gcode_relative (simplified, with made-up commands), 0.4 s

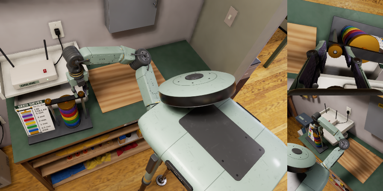R 598 219 1084, 0 0 -100, 9 100 0, 38. Base. Camera -50 462 1975, 40 -44 -80, -64 -76 11

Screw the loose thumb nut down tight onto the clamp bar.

G91 G1 X-0.3 Y0.5 Z0.2 A-0.2 B-0.1 C45.2 S38.1
